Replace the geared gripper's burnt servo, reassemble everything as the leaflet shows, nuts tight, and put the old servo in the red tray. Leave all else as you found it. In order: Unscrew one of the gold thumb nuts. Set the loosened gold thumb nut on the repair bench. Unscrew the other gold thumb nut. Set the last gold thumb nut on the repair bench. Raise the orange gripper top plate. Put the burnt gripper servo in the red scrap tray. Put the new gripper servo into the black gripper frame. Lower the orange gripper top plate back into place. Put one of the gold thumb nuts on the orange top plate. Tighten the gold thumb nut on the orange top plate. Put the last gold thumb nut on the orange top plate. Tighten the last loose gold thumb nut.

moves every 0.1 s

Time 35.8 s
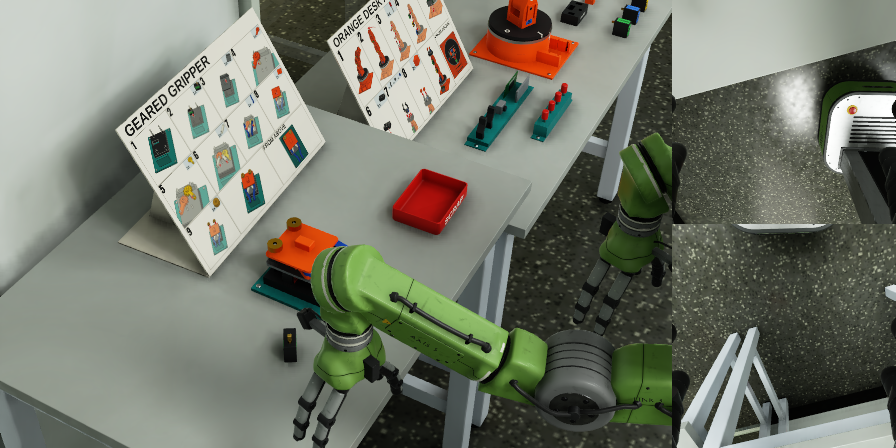C542 R606788530500600500428500431126t518426647i518574647m482574647r482426647e678753521 L504788477500600500572500569126t518574647i518426647m482426647r482574647e574753461

R501500500 L501499500
R501497500 L501496500
R502490500e500490500 L502489500e500490500
R502481500e500482500 L502481500e500483500
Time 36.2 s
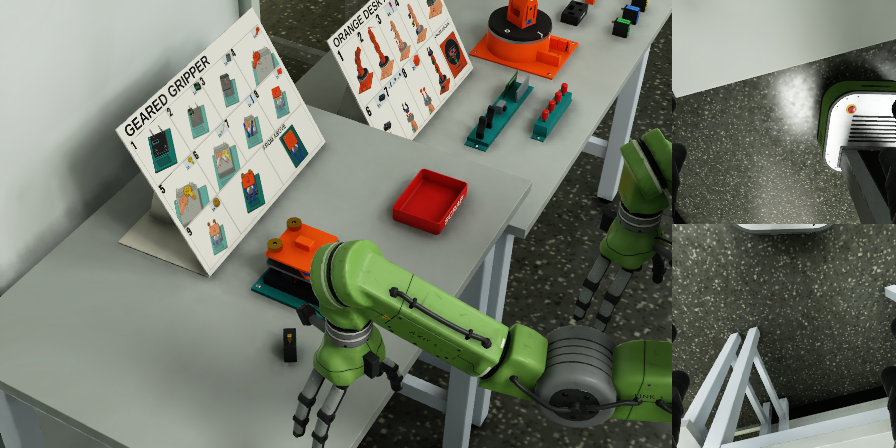C542 R606785530500600500428500431126t518426647i518574647m482574647r482426647e678751521 L504785477500600500572500569126t518574647i518426647m482426647r482574647e574751461

R502476500e500479500 L502476500e500478500
R501476500e500479500 L501476499e500477500
R501480499e500480500 L501480500e500480500
R501488499e500487500 L501487500e500487500
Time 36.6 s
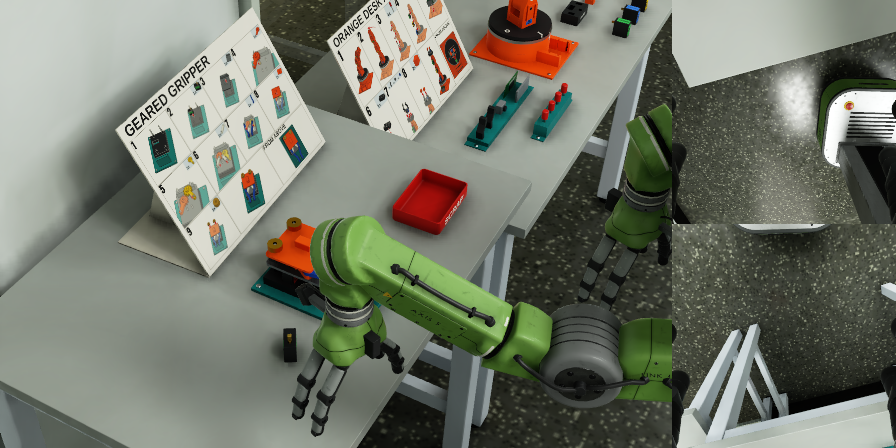C542 R606775529500600500428500431126t518426647i518574647m482574647r482426647e678741521 L504775477500600500572500569126t518574647i518426647m482426647r482574647e574741461

R501496500
hold
hold
R502499500
hold
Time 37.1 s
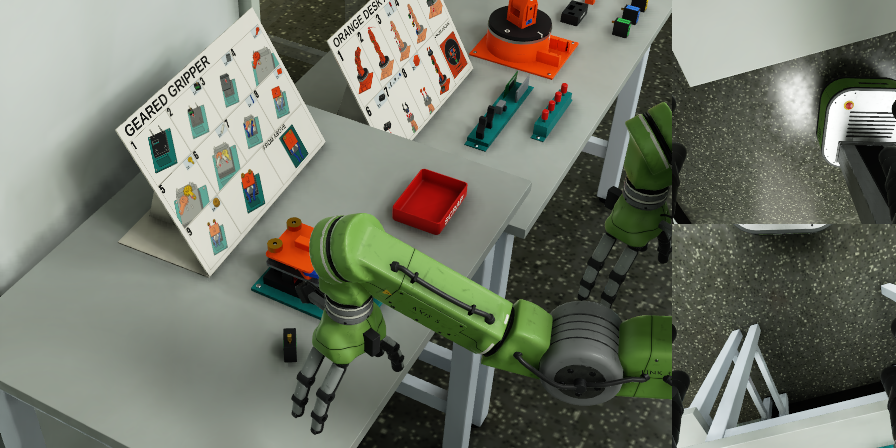C542 R606775530500600500428500431126t518426647i518574647m482574647r482426647e678740521 L504775477500600500572500569126t518574647i518426647m482426647r482574647e574740461

B502500501
B508502506
B518504513
B528506521
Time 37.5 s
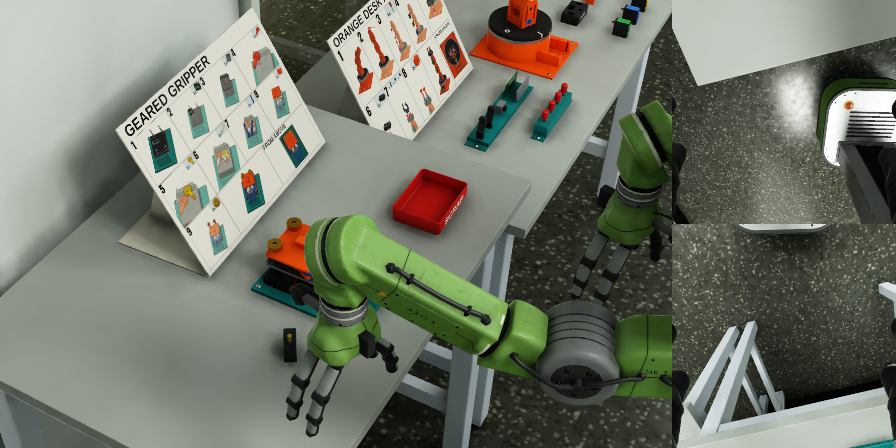C542 R602775530499600500430500429126t518426647i518574647m482574647r482426647e674740523 L501774475500600500570500571126t518574647i518426647m482426647r482574647e571740461

B537508527
B544510532
B550511536
B553512539
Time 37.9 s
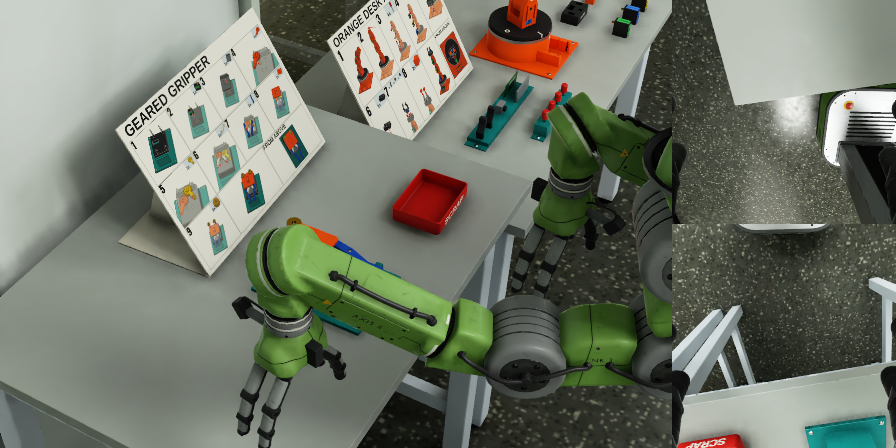C542 R578775536500600500437500422126t518426647i518574647m482574647r482426647e653740534 L483775471500600500563500578126t518574647i518426647m482426647r482574647e557740463

B554513540
B553513539
B550512537
B546510534
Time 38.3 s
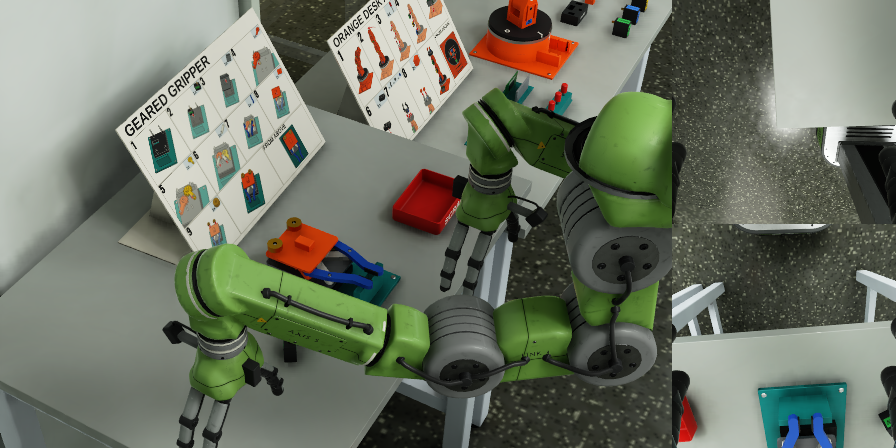C542 R551775538500600500447500415126t518426647i518574647m482574647r482426647e626740545 L464775462500600500554500584126t518574647i518426647m482426647r482574647e539740463

B540509529
B532507523
B522505516
B513502510
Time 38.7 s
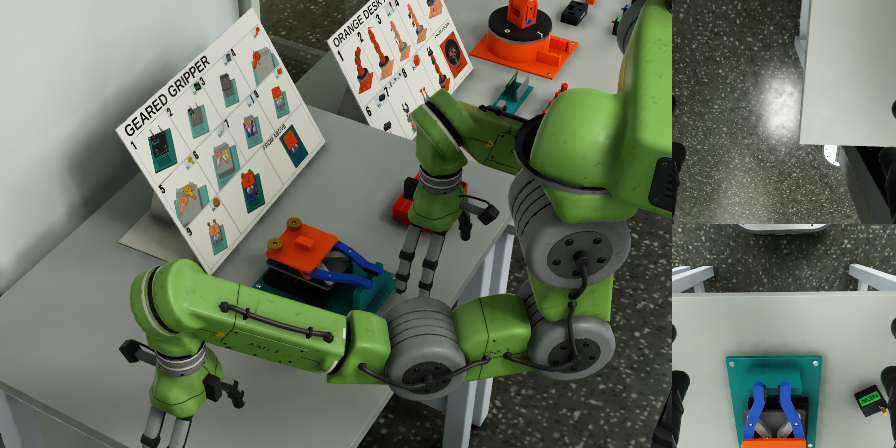C542 R536775538500600500452500412126t518426647i518574647m482574647r482426647e608740551 L454776457501600500548500588126t518574647i518426647m482426647r482574647e528740462

hold
hold
hold
hold
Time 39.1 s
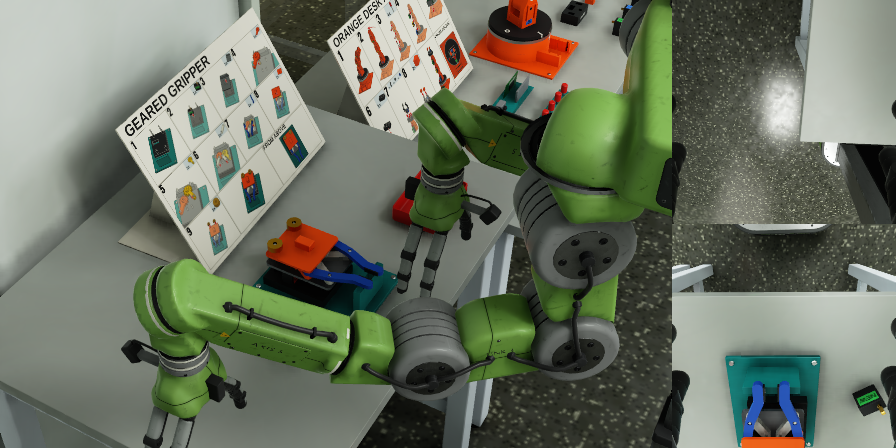C542 R537775538500600500452500412126t518426647i518574647m482574647r482426647e607740551 L455775456500600500548500588126t518574647i518426647m482426647r482574647e527740462

hold
R491506523500509500500t500502500i500498500m500498500r500502500 L507517525500514500500t500498500i500502500m500502500r500498500
R486510544500519500500t500508500i500492500m500492500r500508500 L517528548500527500500t500492500i500508500m500508500r500492500
R485512553500523500500t500512500i500488500m500488500r500512500 L522515558500524500500t500488500i500512500m500512500r500488500
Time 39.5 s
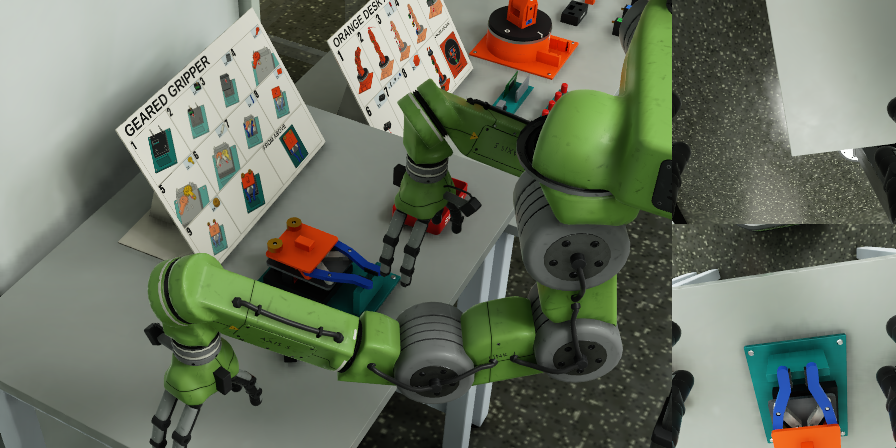C542 R531778550501600500437500422121t518431647i518569647m482569647r482432647e604742552 L459782469500600500568500574122t518569647i518431647m482431647r482569647e530745466

R486511554500523501500t500511500i500489500m500489500r500511500 L522494559500516500500t500489500i500511500m500511500r500489500
R488510554500523501500t500508499i500489499m500489499r500511499 L521489558500514500500t500491500i500511500m500511500r500489500
R489510554501523500500t500506500i500489500m500489500r500511500e483504511 L519492557501515500500t500494500i500511500m500511500r500489500
R491508554501524500500t500505500i500489500m500489500r500511500e485499512 L518495556501518499500t500496500i500511500m500511500r500489500
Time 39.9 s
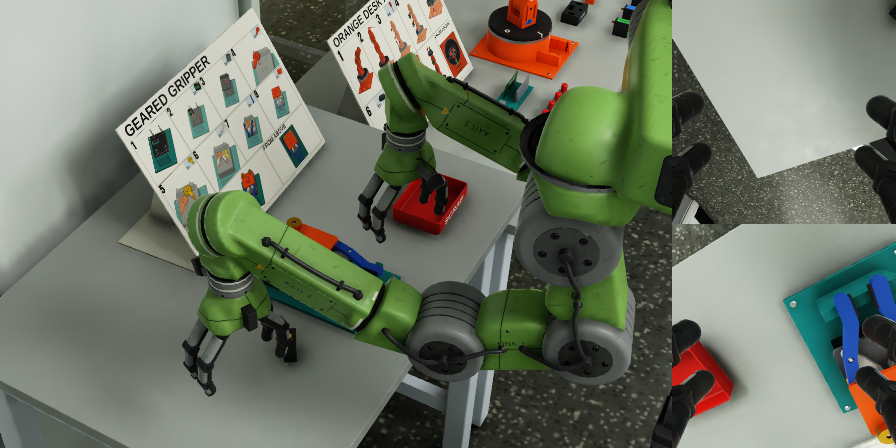C542 R526783573501600499415500448096t518442647i518554647m482554647r482446647e597745555 L467779495500600499583501556096t518557647i518445647m482445647r482555647e535744473

R493506555501525501500t500506500i500495500m500495500r500505500 L518496557501520499500t500495500i500504500m500504500r500496500
R497505556501527501500t500507500i500496500m500496500r500504500 L520495557501520500500t500493500i500504500m500504500r500496500
R501504556501528501500t500504500i500499500m500499500r500501500 L521493556501520500500t500492500i500503500m500503500r500497500
R505502556501528500500t500508501i500481499m500481499r500519499 L522491556501520500500t500493500i500518499m500518499r500482499
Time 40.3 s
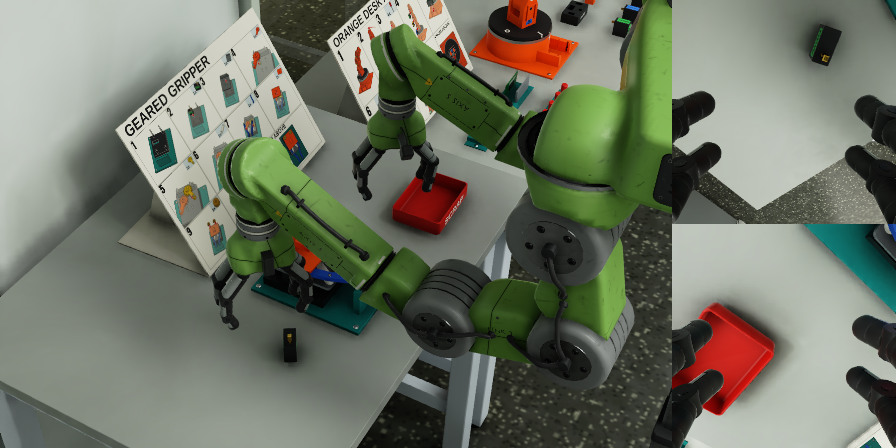C542 R524785597500600499401500486085t518449647i518550647m482550647r482450647e590747563 L474777520500600499596500529083t518549647i518451647m482451647r482549647e536742481

R507500556501528500500t500499500i500498500m500498500r500502500 L522490556501520500500t500502500i500501500m500501500r500499500
R507500555501528501500t500501500i500498500m500498500r500502500 L521493556501520499500t500499500i500499500m500499500r500501500e497489525
R507499552501527501500t500500499i500508500m500508500r500492500 L519496556501520499500
R505499532501517500500 L519498556501520500500
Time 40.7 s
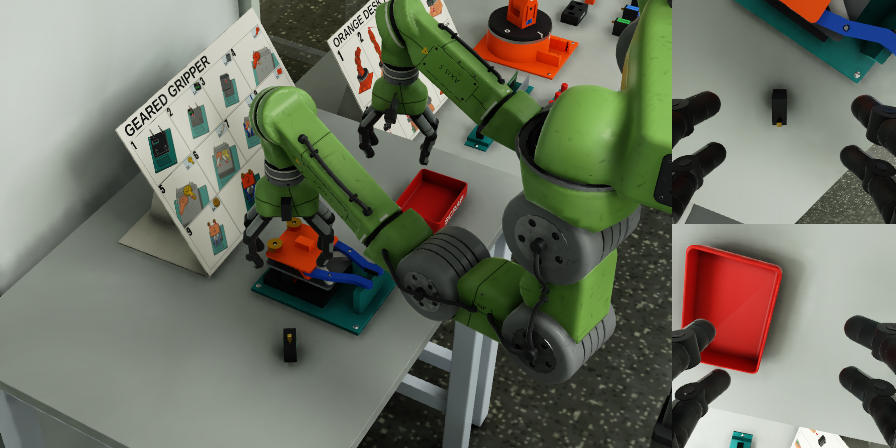C542 R526785620500600499403500525079t518451647i518546647m482546647r482454647e584747574 L483775544500600499600500499079t518548647i518453647m482453647r482547647e535738493

R502499511 L519498556501520500500
Re504486496 L520498555501520500500
L520497554502521500500
Re504486496 L519498554502520500500
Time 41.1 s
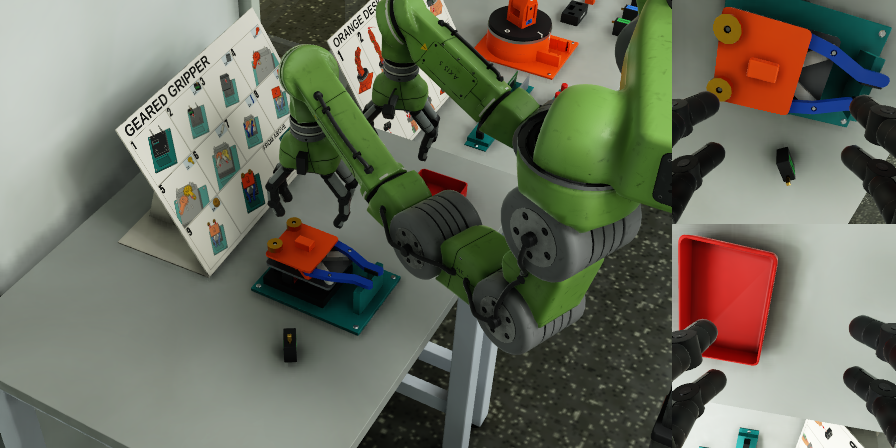C542 R526785621500600500404500526080t518452646i518548647m482548647r482452647e583747575 L491774569500600499595499468079t518548647i518452647m482452647r482548647e533735508

L518498551501519500500
L511498532501512501500
L503498511
L500499499502500500500
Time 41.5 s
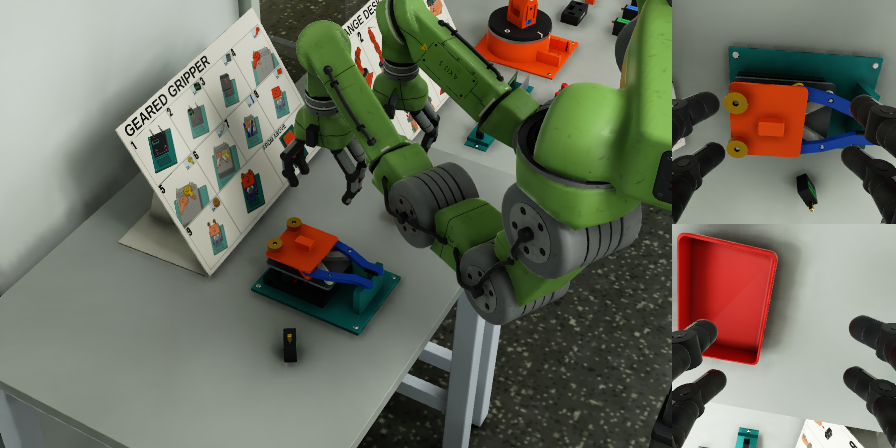C542 R526786622500600499404500526080t518452646i518548647m482548647r482452647e583747575 L495774582500600498589499455079t518548647i518452647m482452647r482548647e533732518

hold
hold
L500499498
R501499499
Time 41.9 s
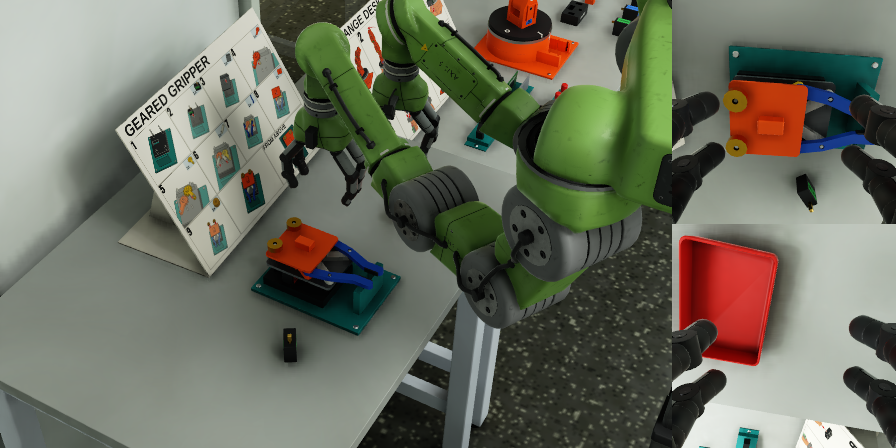C542 R526785621500600500404500526080t518452646i518548647m482548647r482452647e583747575 L495774581500600500589500455079t518548647i518452647m482452647r482548647e533732517

R501499498
hold
hold
Rt500504500i500497500m500497500r500503500 L498502498500524500500t500498500i500502500m500502500r500498500
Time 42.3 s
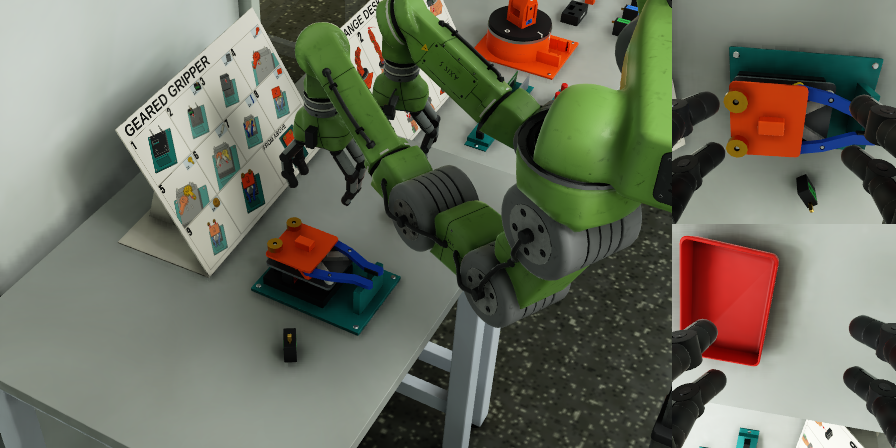C542 R526785621500600500404500526080t518452646i518548647m482548647r482452647e584747575 L494774581500600500587500451079t518548647i518452647m482452647r482548647e533732517

Rt500510500i500492500m500492500r500508500 L496504499500548500500t500492500i500508500m500508500r500492500
Rt500513500i500488500m500488500r500512500 L496505500501557500500t500489500i500512500m500512500r500488500
Rt500512500i500488500m500488500r500512500 L496505500501558500500t500490500i500512500m500512500r500488500
Rt500511500i500488500m500488500r500512500 L496505499500558500500t500489500i500512500m500512500r500488500
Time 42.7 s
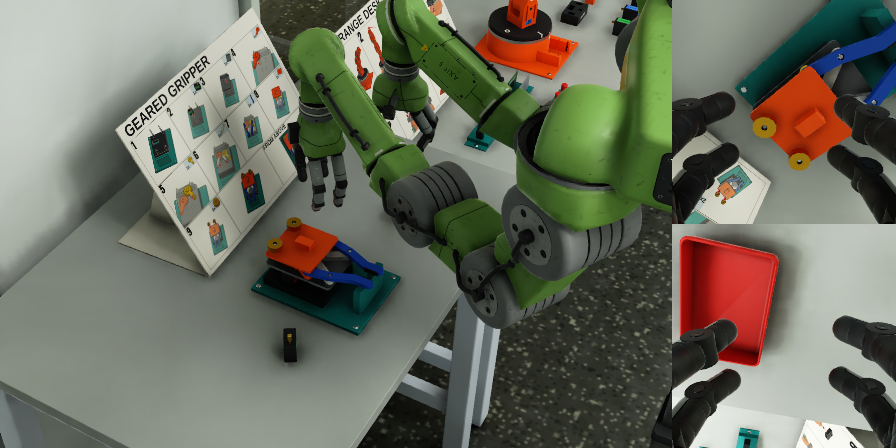C542 R526785621500600499404500526055t518466646i518536647m482536647r482464647e584747575 L492777581500600500521500402057t518537647i518464647m482464647r482536647e533730517

Rt500504499i500493499m500493499r500507499e499501501 L496504499500558500500t500488500i500512500m500512500r500488500e497488500
Rt500518495i500473492m500473492r500527492 L496504499501558500500t500488500i500512500m500512500r500488500
Rt500503500i500497500m500497500r500503500 L496505499501557500500t500487500i500513500m500513500r500487500
Rt500510498i500486497m500486497r500514497 L495505499500558500500t500494498i500508498m500508498r500492498
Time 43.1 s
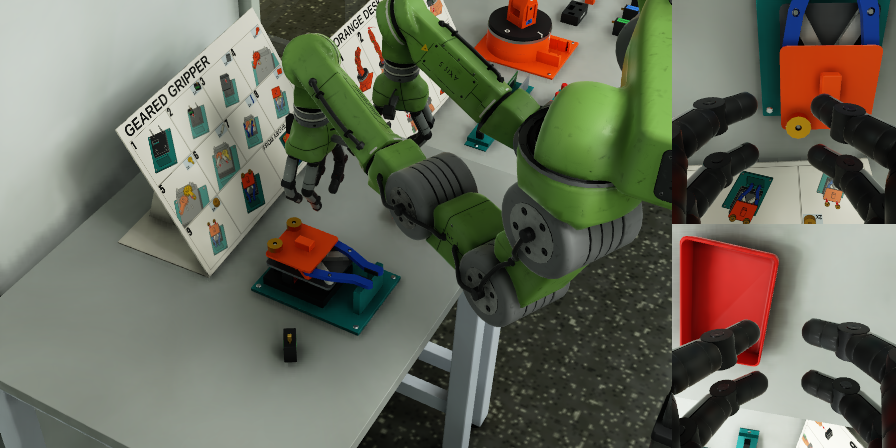C542 R526785621500600500404500526028t518477645i518521644m482521644r482479644e583747575 L490779582500600500438500421028t518522647i518478647m482478647r482522647e532726517

Rt500494503i500509504m500509504r500491504 L495504500500558500500t500481492i500527489m500527489r500473489
L496505499500558500500t500497500i500503500m500503500r500497500
Rt500494502 L496505499501557500500t500488496i500516494m500516494r500484494
L496504499501558500500t500507504i500490505m500490505r500510505e497500502
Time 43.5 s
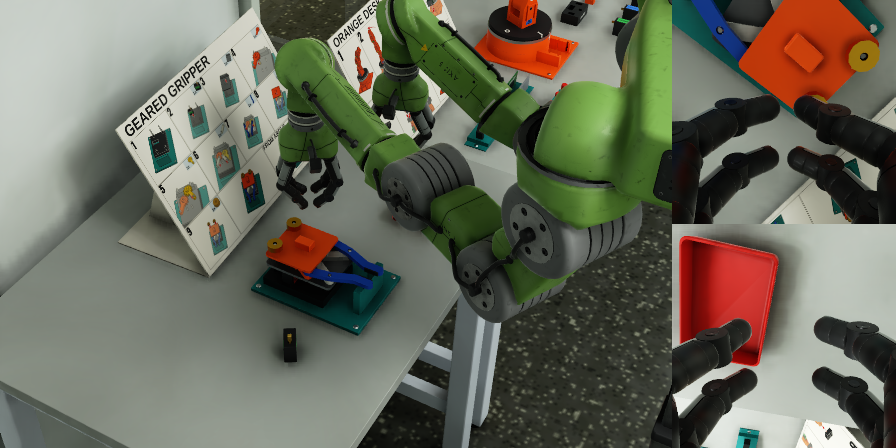C542 R526785621500600499404500526038t518473647i518527647m482527647r482473647e583747575 L488782582501600500400501496003t518511644i518492643m482492643r482508643e530723517

L496504499500558500500e497502503
L496505499500558500500e497502503
L496504500501558500500e497500502
L496505500501558500500e497501502
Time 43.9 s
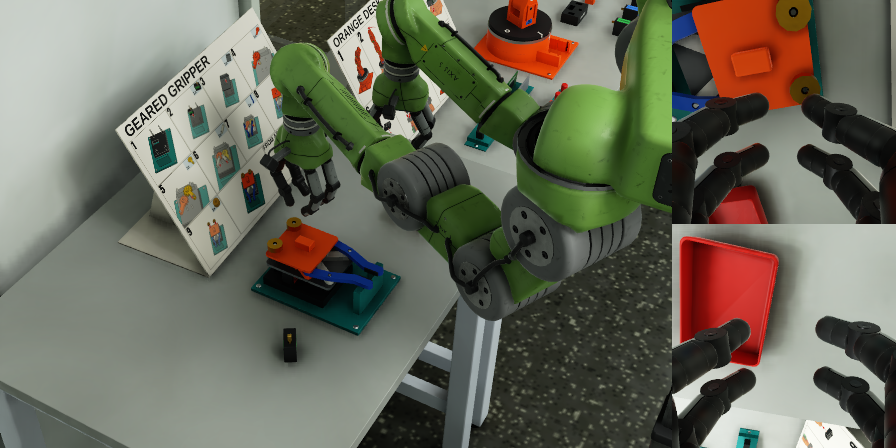C542 R526785621500600499404500526039t518472647i518527647m482527647r482473647e583748575 L486784582501600499433501574019t518518646i518483646m482483646r482517646e529724518

L496505500501558500500e497500502
L496505499501558500500e497502502
L496504499501558501500e497500502
L496505499501558501500e497503502
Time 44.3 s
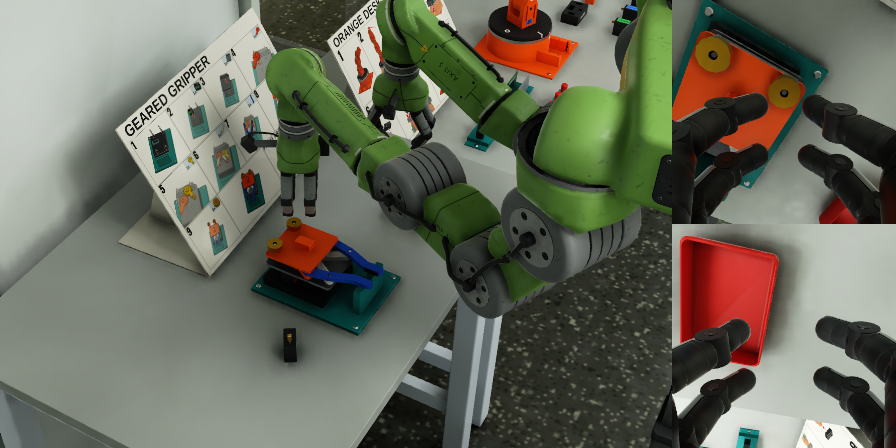C542 R526785621500600500404500526039t518472647i518527647m482527647r482473647e583748575 L484787583500600500514500599020t518518647i518482646m482482646r482518646e528724519

L496505499500558500500e496500503
L496505499500558500500
L495503500501558500500
L496505499501558500500
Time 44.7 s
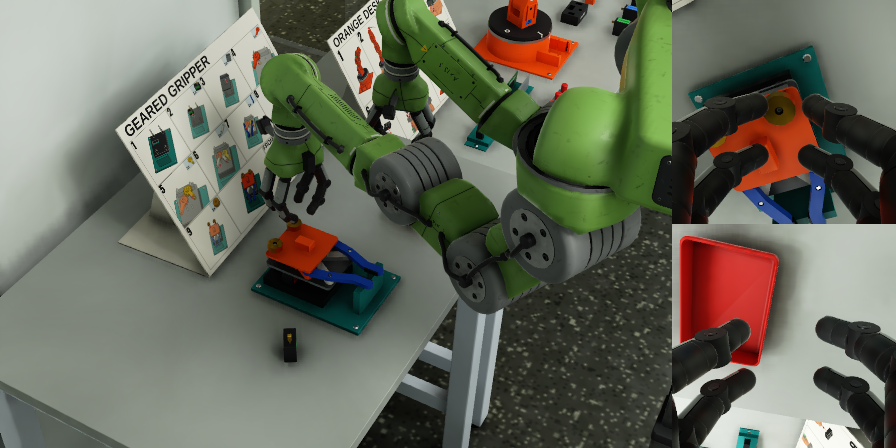C542 R526785621500600500404500526039t518472647i518527647m482527647r482473647e583748575 L482789583500600500585500553020t518518647i518482646m482482646r482518646e527723520

L496504499501553500500
L498502499500533500500
L500500499500512500500
hold
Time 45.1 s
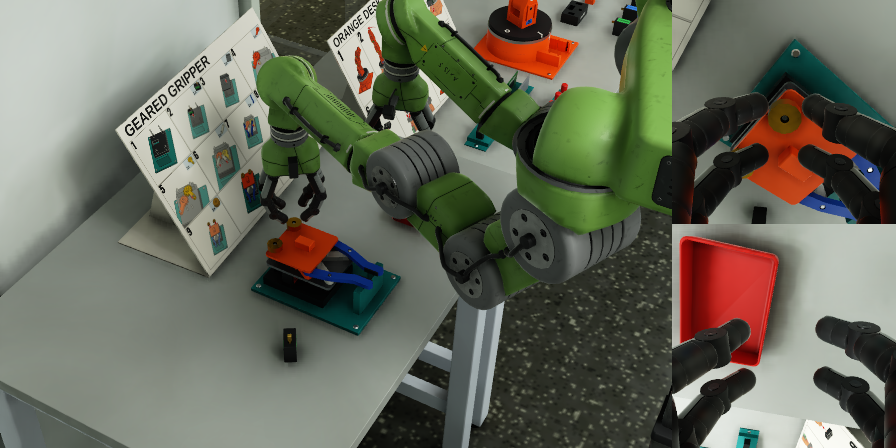C542 R526785621500600500404500526039t518472647i518527647m482527647r482473647e583748575 L481790584500600500599500515020t518518647i518482646m482482646r482518646e526720520

hold
L501499498
hold
L500502498500504501500
L500507498500511501500e499507500
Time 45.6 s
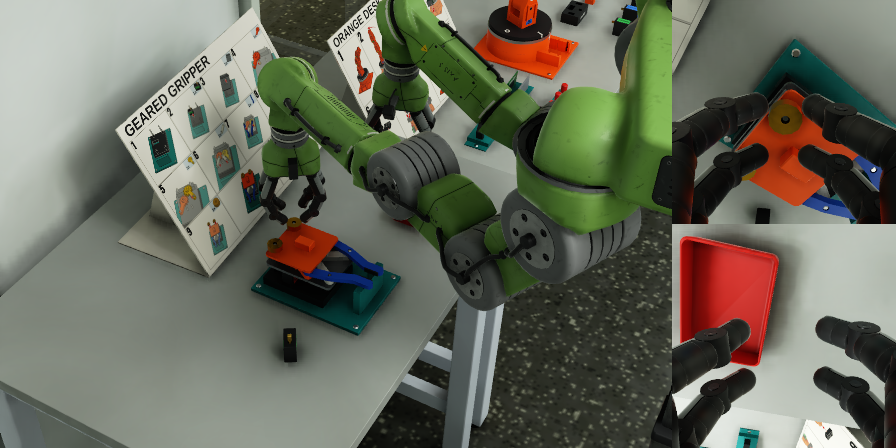C542 R526785621500600500404500526039t518472647i518527647m482527647r482473647e583748575 L481791583499600500599501510020t518518647i518482646m482482646r482518646e526721520

L501510498500512500500t500498500i500501500m500501500r500499500
L501509498t500489496i500515494m500515494r500485494
L500507498t500498500i500502500m500502500r500498500
L501508498t500493498i500510497m500510497r500490497
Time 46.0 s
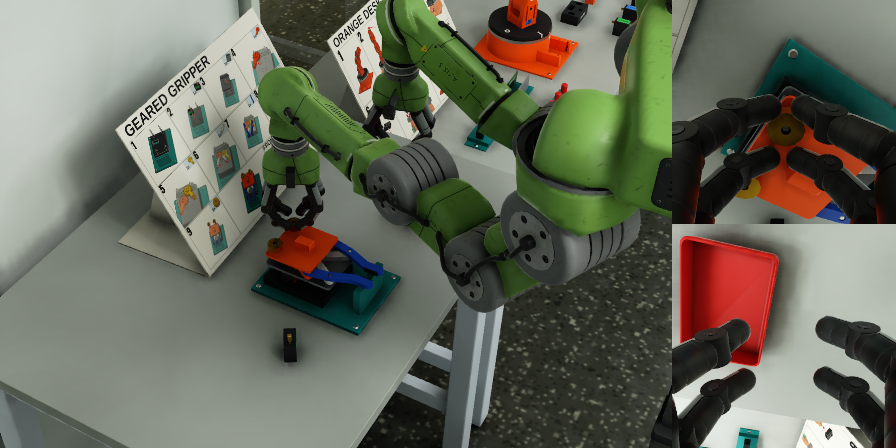C542 R526785621500600499403500526039t518472647i518527647m482527647r482473647e583748575 L481795583500600499600500502007t518512645i518489644m482489644r482511644e526723520

L501506498t500482491i500525487m500524487r500475487
L501502499t500497499i500504499m500504499r500496499
Lt500506503i500491504m500492504r500507504
hold
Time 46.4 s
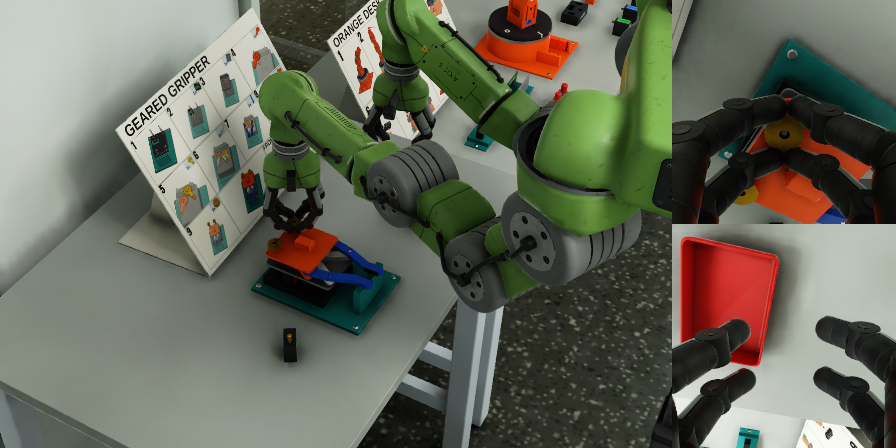C542 R527785621500600500403500526039t518472647i518527647m482527647r482473647e583748575 L481797583500600500600500502003t518511645i518491645m482491645r482510645e526724520

L500500499t500500502i500498503m500499503
Lt500497501
Lt500496500r500501500
Lt500495500i500505500m500501500
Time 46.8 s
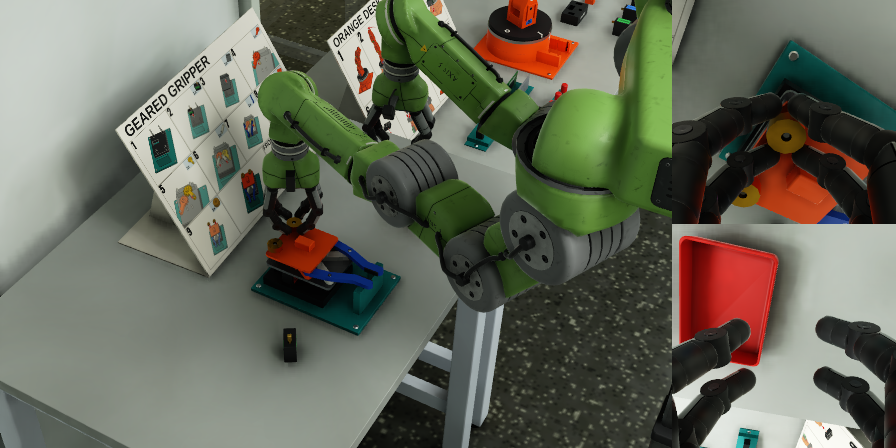C542 R526785621500600499404500526039t518472647i518527647m482527647r482473647e583748575 L481797583500600500600500502002t518509647i518491646m482490647r482514647e526724520

Lt500495500i500505500
Lt500499500i500501500m500503499r500497499
Lt500491495i500515492m500517492r500483493
Lt500484491i500524486m500527486r500473487
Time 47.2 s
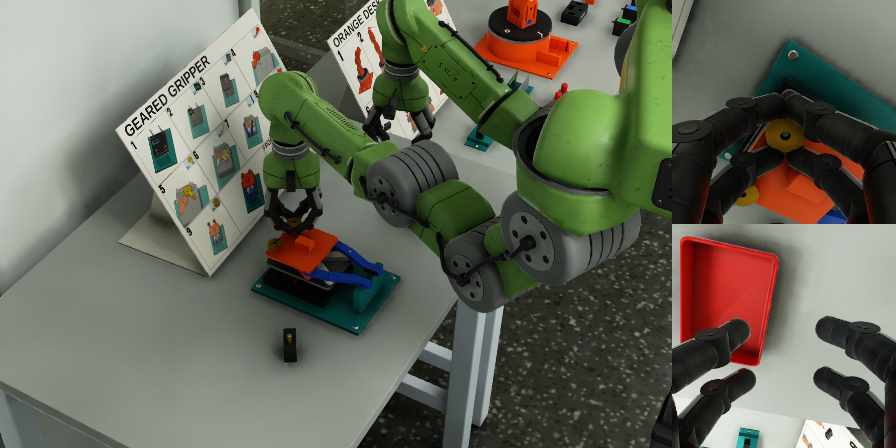C542 R526785621500600500404500526039t518472647i518527647m482527647r482473647e583748575 L481797583500600500600500502000t518506646i518494646m482495645r482508645e526724520

Lt500480488i500529482m500530482r500471484
Lt500479488i500530481m500529482r500471483
Lt500467475i500545461m500543462r500456464
L501498499500487500500t500464470i500548452m500546454r500453456
R501499499 L500498500500463500500i500548453m500543457r500455458
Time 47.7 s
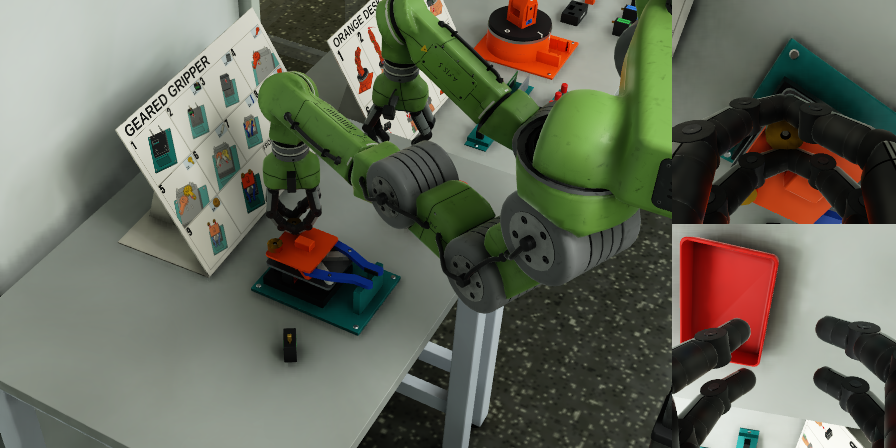C542 R526785621500600500403500526039t518472647i518527647m482527647r482473647e583748575 L481797583500600500600500510000t519503644i518497645m482500643r482506644e526725520

L501498500501446500500t500466472i500546454
L501498500501441501500
L500498500500440500500m500543458
L500498500500440500500r500454457
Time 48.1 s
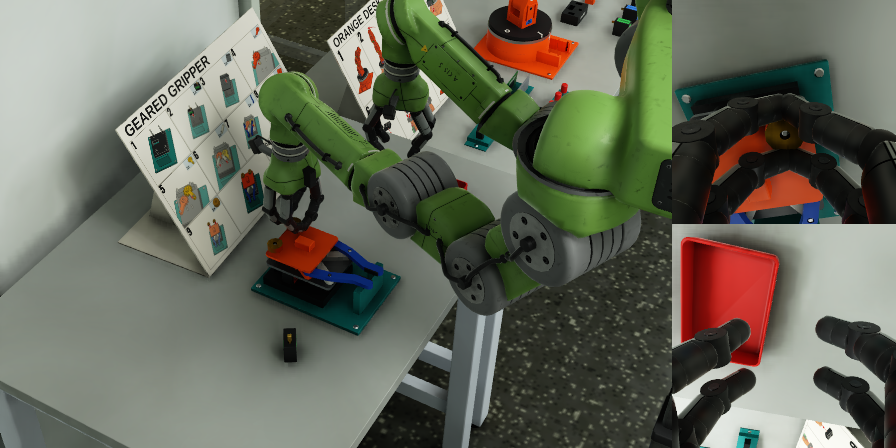C542 R527785621500600500404500526039t518472647i518527647m482527647r482473647e583748575 L481797583500600500559500581000t519503644i518496645m482500643r482506644e526729520

L500498500500440500500
L500498500500440500500
L500499500500440501500
L500499500500439501500r500453456
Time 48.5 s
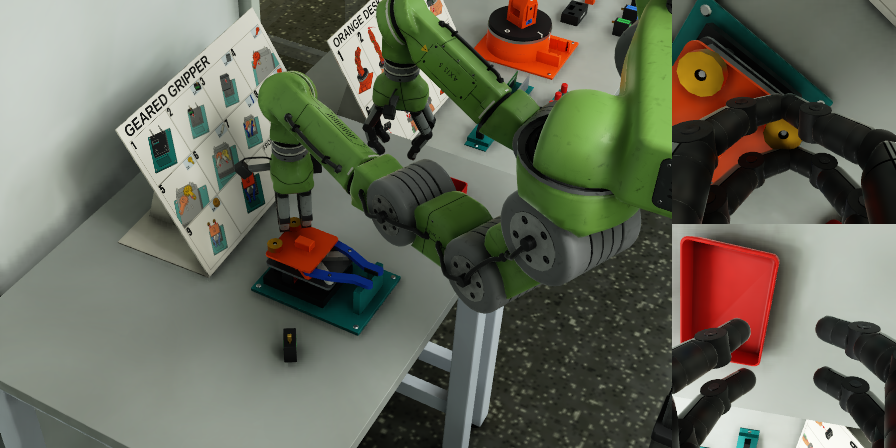C542 R527785621500600500404500526039t518472647i518527647m482527647r482473647e583748575 L481797583500600500474500597000t519503644i518495645m482500643r482507645e526733520

L500499500500440500500
L500498499500440500500
L500498499500440500500i500549453r500452455
L500499499500439500500
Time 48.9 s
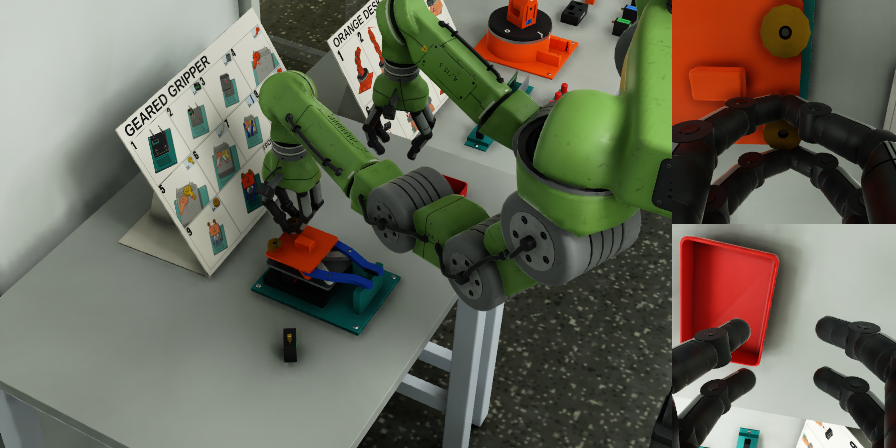C542 R526785621500600500404500526039t518472647i518527647m482527647r482473647e583748575 L481797583500600500408500540000t519503644i518494645m482500643r482508646e526736520

L500499499500440500500
L500499499500440500500
L500499499500440500500
L500499500500440500500t499468474
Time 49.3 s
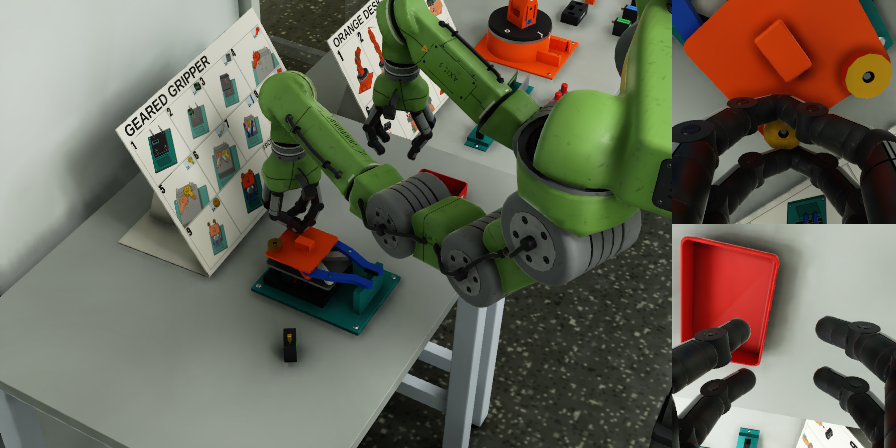C542 R527785621500600500404500526039t518472647i518527647m482527647r482473647e583748575 L481797583500600500411500454000t520499642i518495646m482500643r482508646e526738520

L500499500500439500500
L500499499500440500500t499471476i500549452
L500499499500440500500
L500499499500440500500i500549451
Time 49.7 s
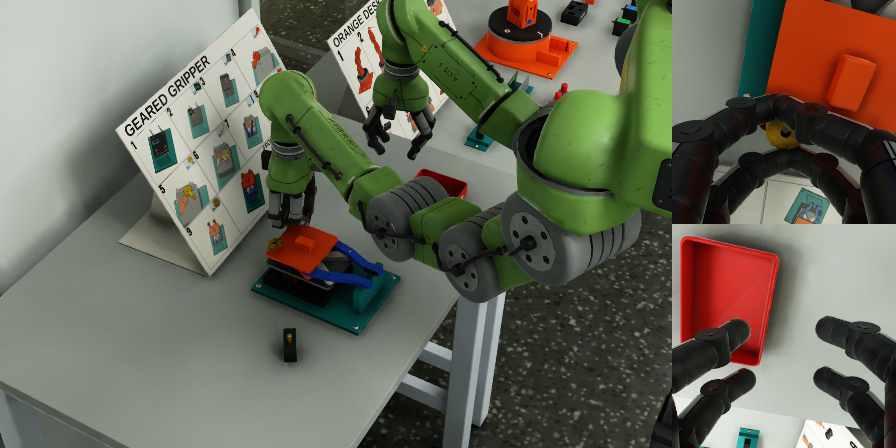C542 R527785621500600500404500526039t518472647i518527647m482527647r482473647e583748575 L481796583500600500481500402000t520499641i518494646m482500643r482508646e526740520

L500500498500440500500
L501500498500440500500
L501499498500440500500
L501499498500440500500t498471477r500454456
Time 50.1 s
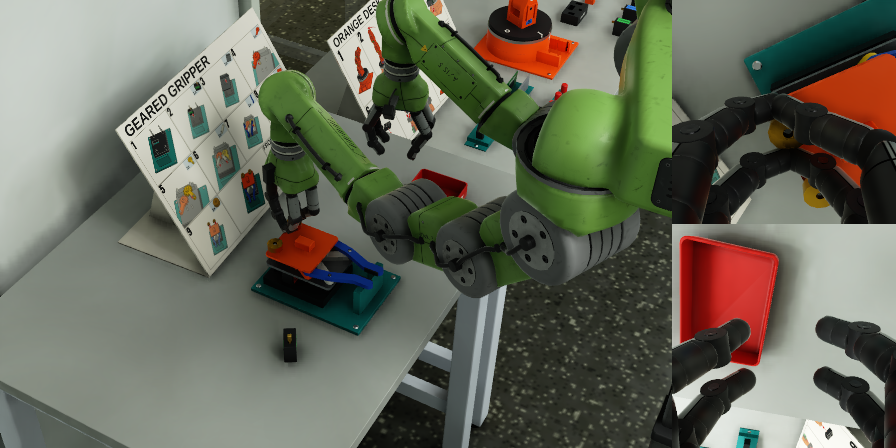C542 R526785621500600500404500526039t518472647i518527647m482527647r482473647e583748575 L481796583500600500566500424000t520499641i518493647m482501643r482506645e526741520

L502499498500454500500t499474481i500548456m500539464r500457462
L502499499500477500500t499489493i500531478m500522484r500473482
Lt499508503i500505496m500496500r500497498
Lt499515505i500494499m500486503r500507501
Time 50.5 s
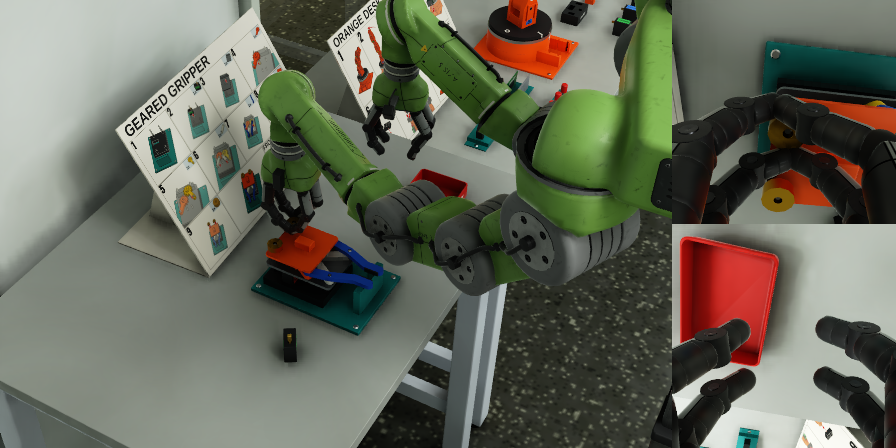C542 R526785621500600500403500526039t518472647i518527647m482527647r482473647e583748575 L481796583500600500591500459000t519501642i518493647m482500642r482508646e526741520

Lm500486504
Lr500505501
Li500496501m500495502r500503501
hold
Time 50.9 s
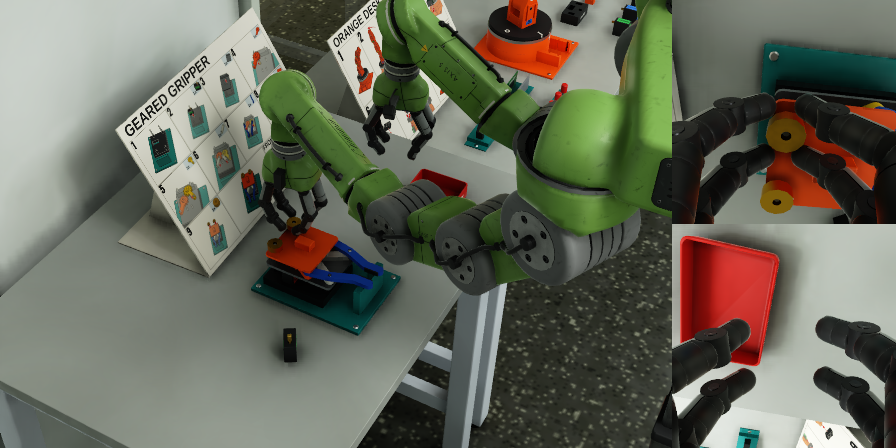C542 R527785621500600499404500526039t518472647i518527647m482527647r482473647e583748575 L481797583500600500591500458011t518514646i518487646m482486646r482513646e526741520

L500499498501514500500
L500499498501537500500
L501499498500554500500
L501498498500559501500
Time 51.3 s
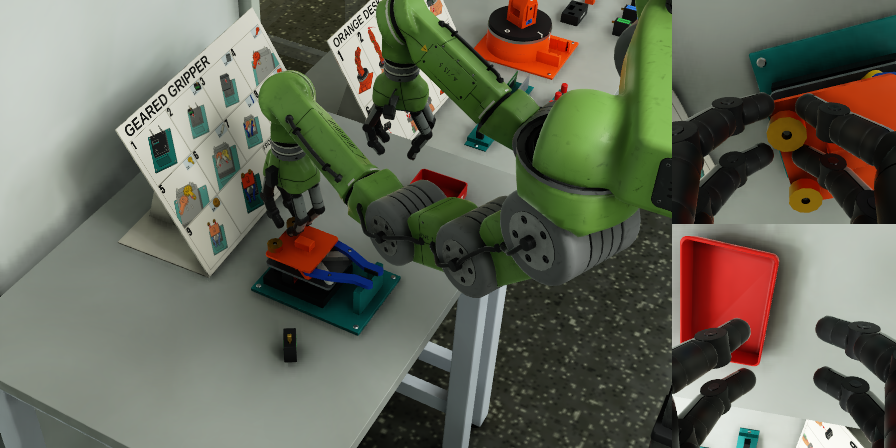C542 R526785621500600500404500526039t518472647i518527647m482527647r482473647e583748575 L481796583500600500562500421012t518514646i518486647m482486647r482514647e526741520

L500498498500560500500
L500499498500560500500
L500498499500560500500
L501499499500560500500
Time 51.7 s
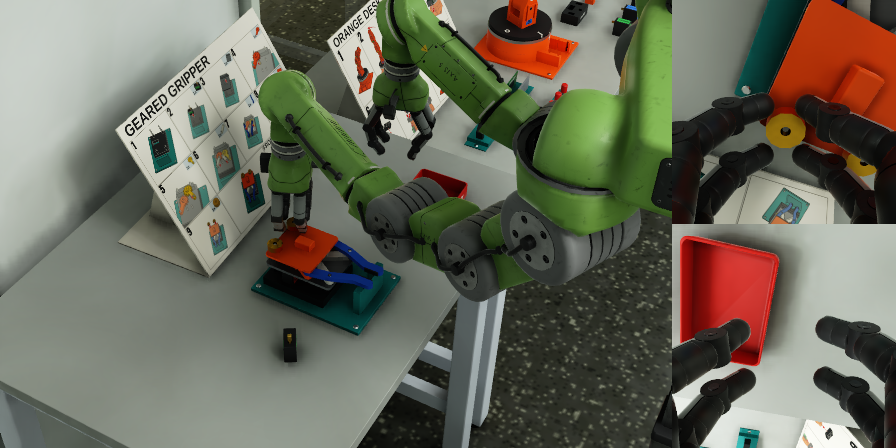C542 R527785621500600499404500526039t518472647i518527647m482527647r482473647e583748575 L481796583500600500477500403012t518514646i518486647m482486647r482514647e526740520

L501498499500560500500
L501499498500560500500
L501499498500559500500
L501498498500559500500
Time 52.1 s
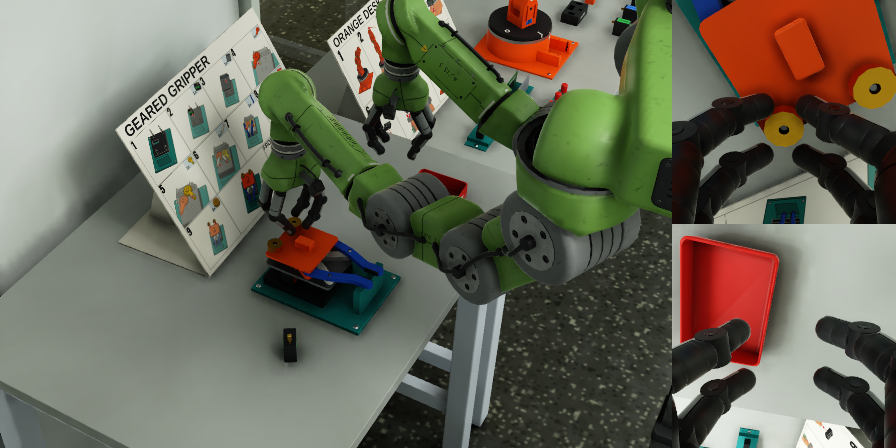C542 R527785621500600499404500526039t518472647i518527647m482527647r482473647e583748575 L481796583500600500410500457012t518514646i518486647m482486647r482514647e526738520

L501498499500560500500
L500499498500560500500
L500499498500560500500
L501498498500560500500
